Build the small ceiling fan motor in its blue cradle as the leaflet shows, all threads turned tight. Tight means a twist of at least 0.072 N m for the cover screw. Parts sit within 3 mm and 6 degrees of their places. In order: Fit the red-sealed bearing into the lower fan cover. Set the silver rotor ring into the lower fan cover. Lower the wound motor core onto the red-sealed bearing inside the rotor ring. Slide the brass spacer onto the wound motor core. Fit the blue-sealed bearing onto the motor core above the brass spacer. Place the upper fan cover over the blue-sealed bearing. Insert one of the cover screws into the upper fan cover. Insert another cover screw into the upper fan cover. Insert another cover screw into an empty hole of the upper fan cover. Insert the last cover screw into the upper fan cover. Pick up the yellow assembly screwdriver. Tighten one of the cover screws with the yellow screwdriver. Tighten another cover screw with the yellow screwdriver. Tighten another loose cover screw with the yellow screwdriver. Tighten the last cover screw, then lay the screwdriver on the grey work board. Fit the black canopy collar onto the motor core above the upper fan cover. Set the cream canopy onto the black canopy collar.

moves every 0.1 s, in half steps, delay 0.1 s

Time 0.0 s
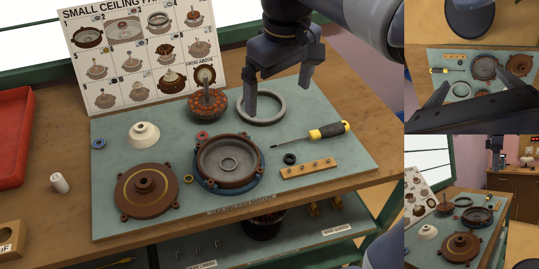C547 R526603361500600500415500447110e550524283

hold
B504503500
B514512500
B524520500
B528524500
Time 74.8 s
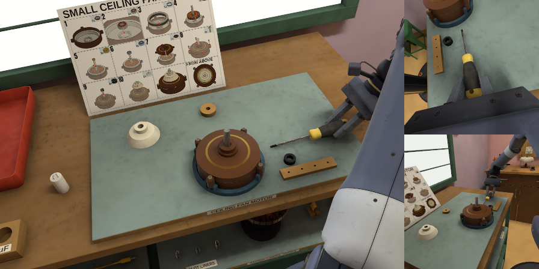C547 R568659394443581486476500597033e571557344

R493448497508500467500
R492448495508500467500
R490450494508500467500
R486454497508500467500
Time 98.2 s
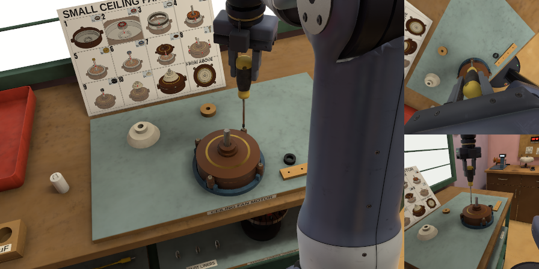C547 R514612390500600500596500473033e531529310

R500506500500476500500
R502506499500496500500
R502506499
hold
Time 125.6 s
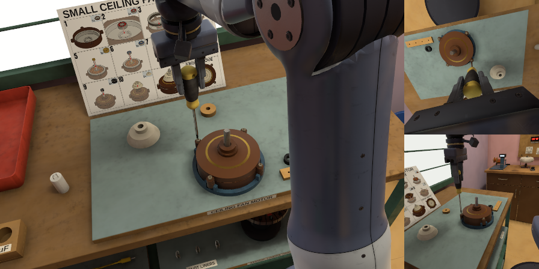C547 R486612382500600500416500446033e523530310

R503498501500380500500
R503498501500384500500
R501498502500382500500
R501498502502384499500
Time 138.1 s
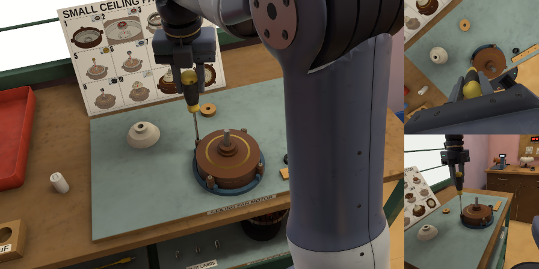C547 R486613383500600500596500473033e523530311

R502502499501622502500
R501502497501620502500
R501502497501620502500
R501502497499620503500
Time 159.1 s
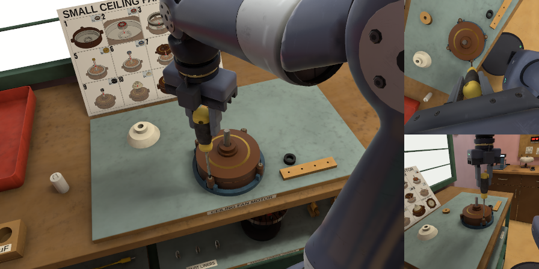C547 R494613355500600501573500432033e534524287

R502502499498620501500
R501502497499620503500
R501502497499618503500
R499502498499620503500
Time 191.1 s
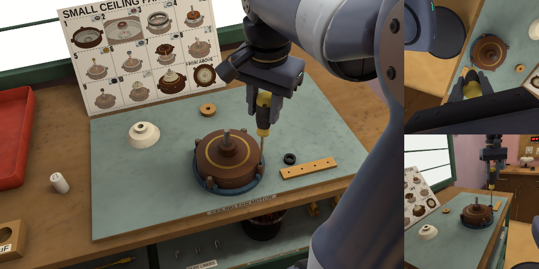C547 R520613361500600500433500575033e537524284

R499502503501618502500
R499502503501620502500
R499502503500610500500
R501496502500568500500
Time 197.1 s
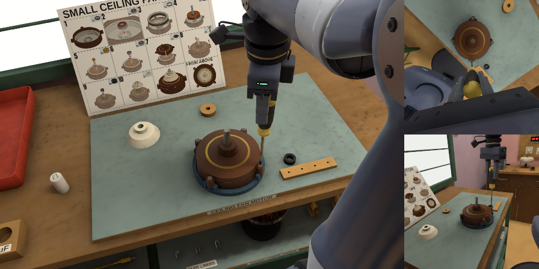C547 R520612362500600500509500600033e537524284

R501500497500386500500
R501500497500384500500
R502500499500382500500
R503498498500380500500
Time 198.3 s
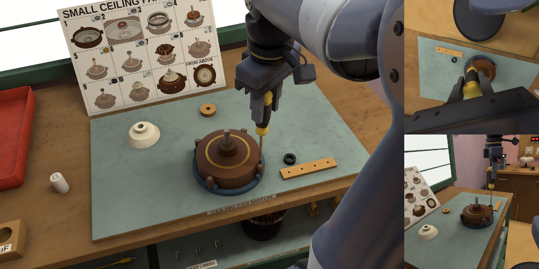C547 R521612361500600500444500417033e537524284

R501500502500382500500
R501500502500384500500
R501498502500382500500
R499498503500382500500
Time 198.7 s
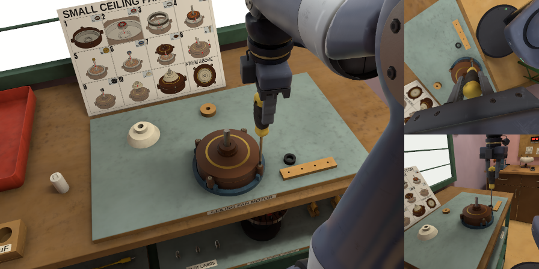C547 R521612362500600500529500404033e537524284

R499500503500380500500
R499500503502384499500
R498500501502382499500
R500500500500390500500
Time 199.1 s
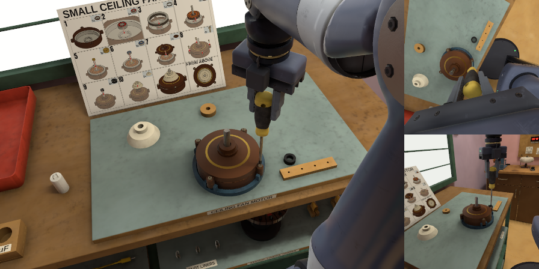C547 R521612362500600500592500462033e537524284

R500504500500430500500
R500506500
R500506500500496500500
R500506500
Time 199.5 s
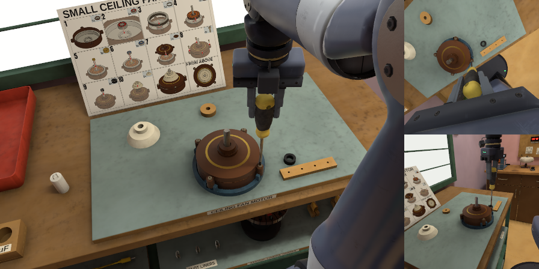C547 R521613362500600500600500492033e537524285

hold
hold
R502502499500550500500
R502502499501598502500
R503502498499618503500
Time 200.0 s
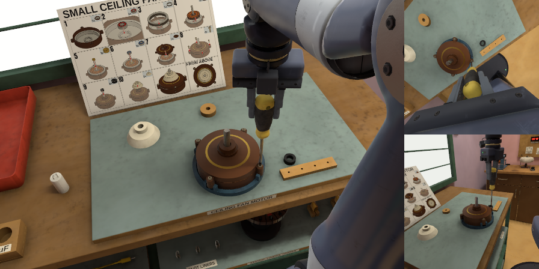C547 R521613362500600500595500469033e537524285

R502502499499620503500
R502502499498620501500
R501502497500618500500
R501502497501620502500
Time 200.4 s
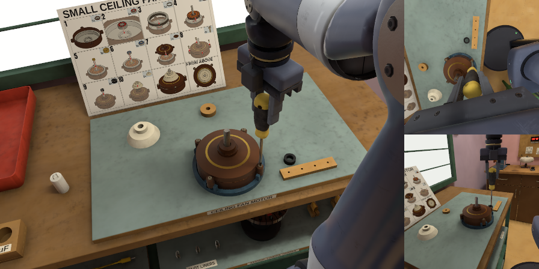C547 R521613362500600500535500406033e537524284

R501502497501618502500
R499502498499618503500
R499502498499620503500
R499502498501618502500
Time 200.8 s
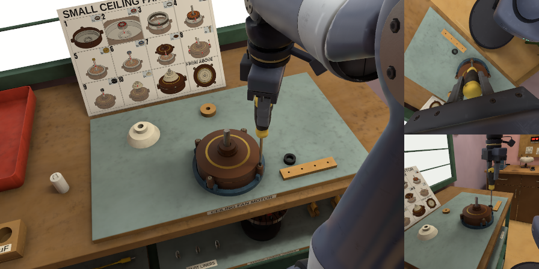C547 R521613361500600500450500414033e537524284

R497502499501618502500
R497502499499618503500
R497502499499618503500
R497502499501618502500
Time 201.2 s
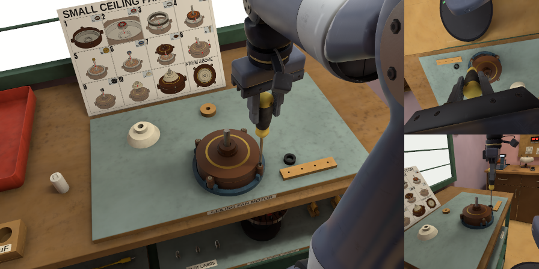C547 R521613361500600500401500485033e537524284

R498502501501618502500
R498502501501620502500
R499502503501620502500
R499502503501620502500
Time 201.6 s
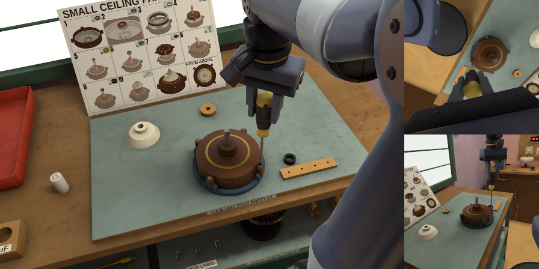C547 R520613361500600500425500566033e537524284

R499502503501620502500
R499502503501618502500
R499502503501610502500
R501496502501570502500
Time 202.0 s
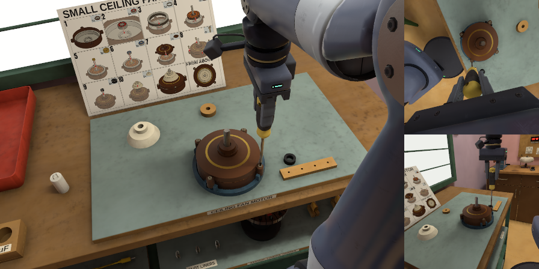C547 R520613362500600500504500600033e537524285

R501488502500516500500
R500488500500454500500
R501496497500408500500
R501500497500388500500
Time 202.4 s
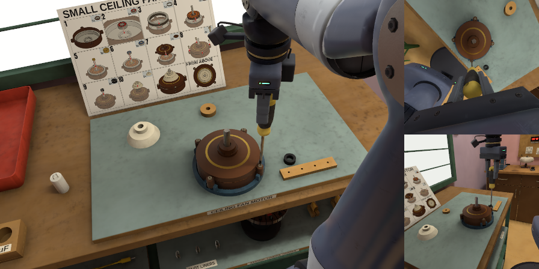C547 R520612362500600500499500600033e537524284

R501498497500384500500
R502498499500384500500
R503500498499380498500
R503500498499382498500
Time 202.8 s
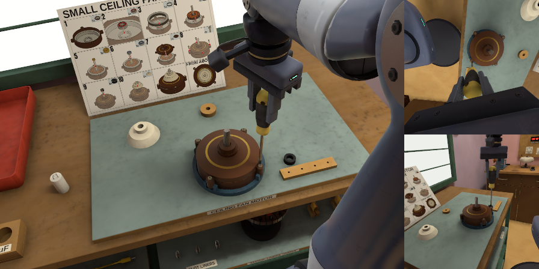C547 R520612361500600500422500563033e537524284

R502500499500384500500
R503500501500382500500
R503500501500382500500
R503498501500382500500
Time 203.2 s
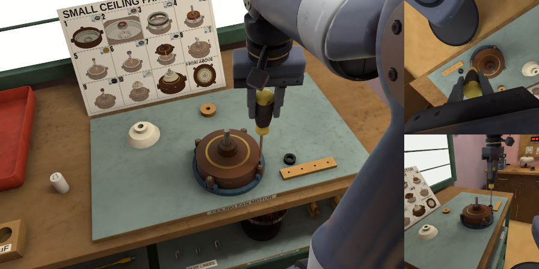C547 R521612361500600500402500479033e537524284

R503498501502384499500
R503500501502382499500
R503500501499382498500
R501500502499382498500
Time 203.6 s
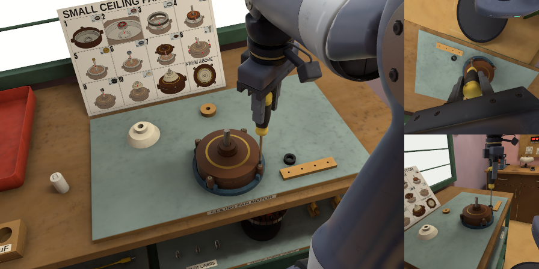C547 R521612361500600500453500411033e537524284

R499500503500380500500
R501498502500382500500
R501498502500384500500
R499500503500384500500
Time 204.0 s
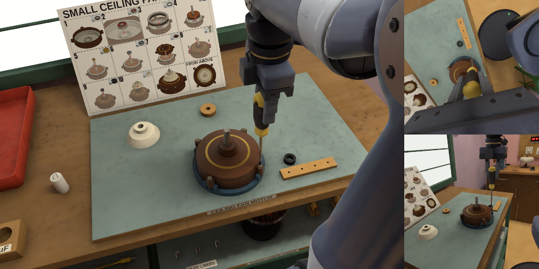C547 R521612362500600500540500408033e537524284

R499500503500382500500
R498500501502382499500
R498500501502388499500
R500502500500432500500
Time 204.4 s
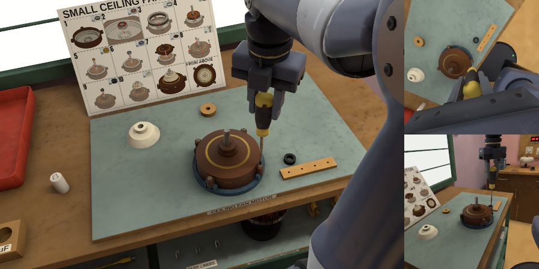C547 R521612362500600500596500472033e537524284

R500506500
R500508500500496500500
R500506500
hold
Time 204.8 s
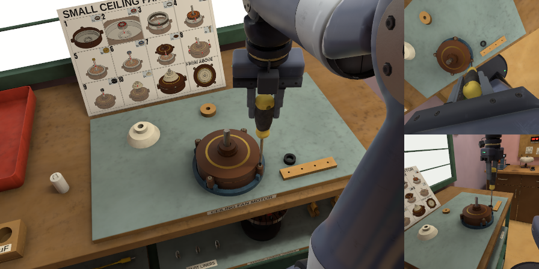C547 R521613362500600500600500493033e537524285

hold
R502502499500548500500
R503502498501598502500
R503502498501614502500
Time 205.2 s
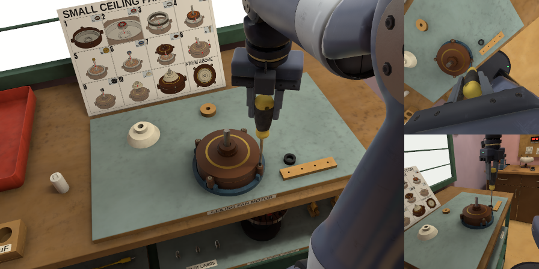C547 R521613362500600501591500458033e537524285

R502502499498616501500
R502502499498618501500
R501502497501616502500
R501502497501616502500
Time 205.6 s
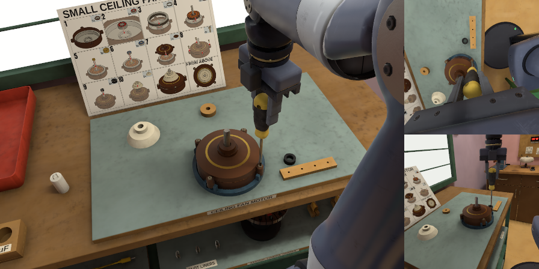C547 R521613362500600500528500404033e537524284

R501502497499616503500
R499502498499616503500
R499502498500616500500
R499502498498614501500
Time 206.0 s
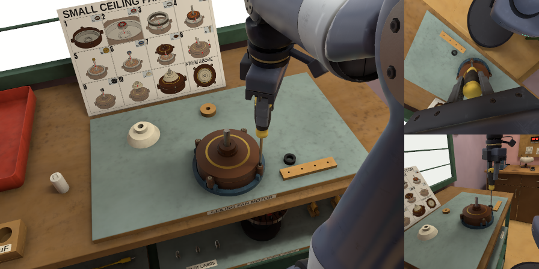C547 R521614361500600500445500417033e537524284

R499502498499608503500
R499502498501570502500
hold
hold
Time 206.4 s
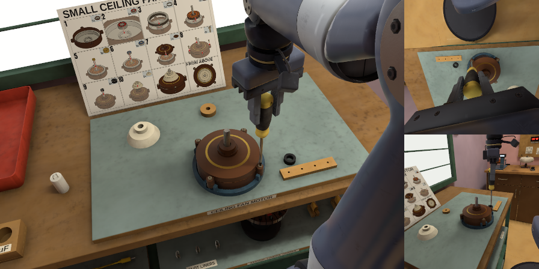C547 R521614361500600500411500455033e537524284

hold
R500502500501534502500
R498502501501566502500
R498502501501578502500
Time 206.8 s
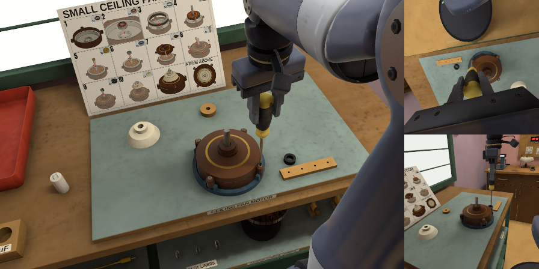C547 R521614361500600500404500471033e537524284

R498502501501574502500
R498502501501548502500
R500502500501518502500
hold
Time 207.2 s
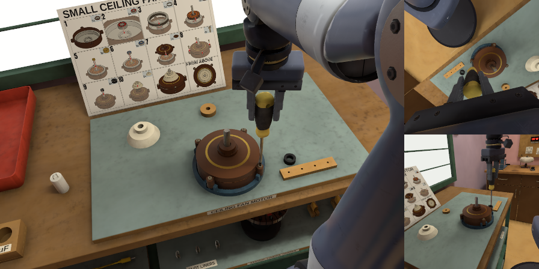C547 R521614361500600500401500512033e537524284

hold
R498502501500536500500
R498502501500568500500
R499502503501578502500
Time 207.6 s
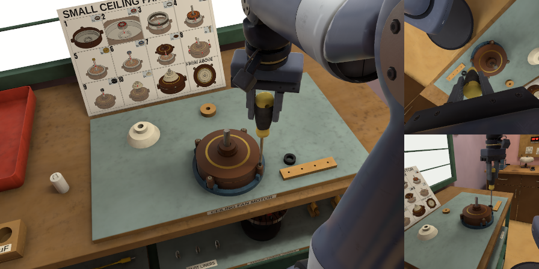C547 R520614361501600500407501536033e537524284

R501502502501576502500
R500502500501550502500
R500502500501522502500
hold
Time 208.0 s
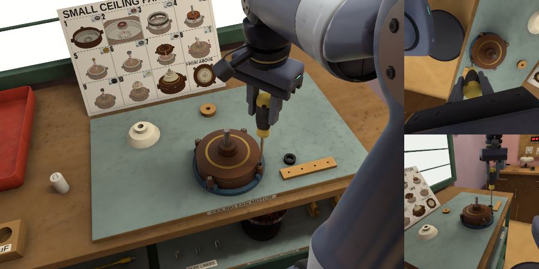C547 R520614361500600500425500566033e537524284

hold
R500502500500496500500
R501500502500490500500
R501484502
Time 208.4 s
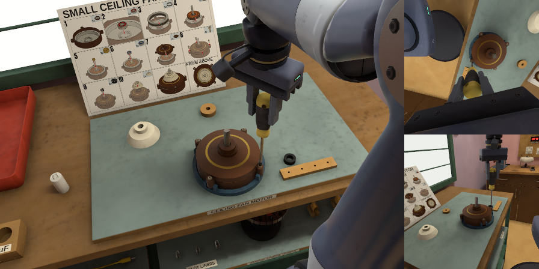C547 R520614361500600500423500564033e537524284

R504468507501502502500
R513468534500528500500
R523478566500554500500
R531490587500572500500
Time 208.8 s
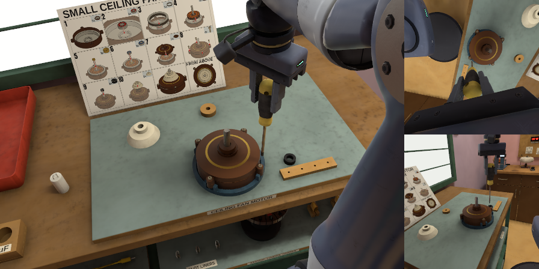C547 R523608369500600500437500578033e536524289

R532502588500574500500
R525536569500556500500
R515568540502534499500
R506572515502514499500
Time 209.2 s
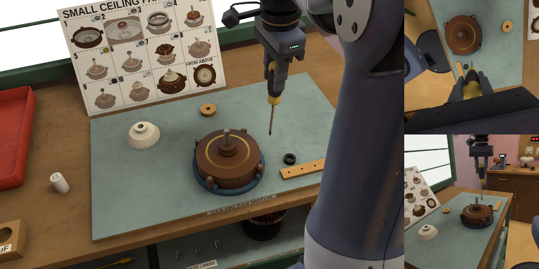C547 R528615383500600499475501597033e536527304

R502560503
R499542498
R499528498
R501514497
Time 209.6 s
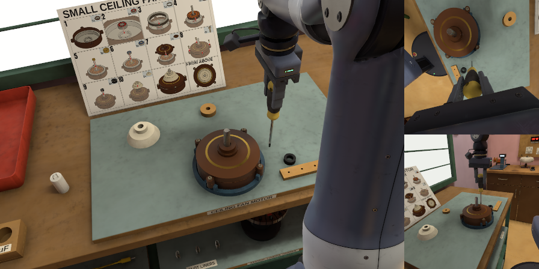C547 R528625384500600500476500597033e535528309

hold
hold
R519502505500500500509
R541504510
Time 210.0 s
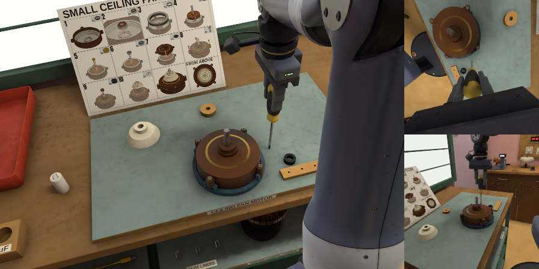C547 R529626384500600500476500597033e536528309

R565512515
R578518518500500500509
R582530521
R581538519
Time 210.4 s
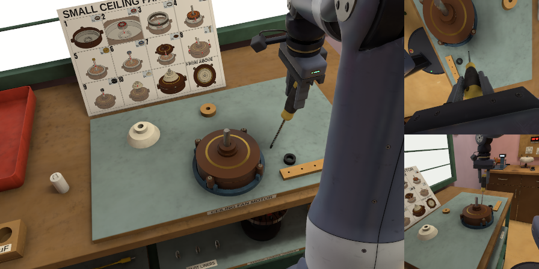C547 R545629388499600500476500597034e540530314

R576544518
R571552518
R566562517
R557568513501500497497
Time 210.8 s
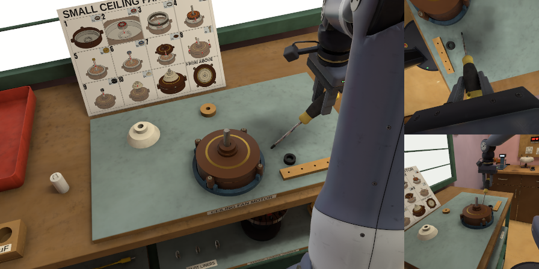C547 R560641392499600500476500597033e547535323

R546574510501500497496
R536574509
R520552507500500500497
R508522502
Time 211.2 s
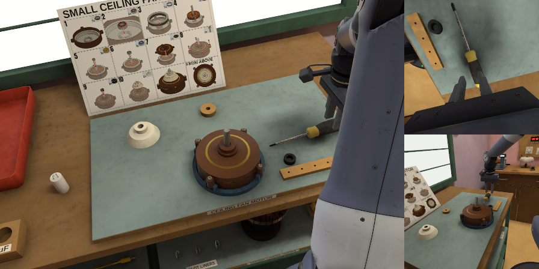C547 R568656394500600499476500597026e552541333

R502502499502500499497
hold
R499498498500500500497
hold
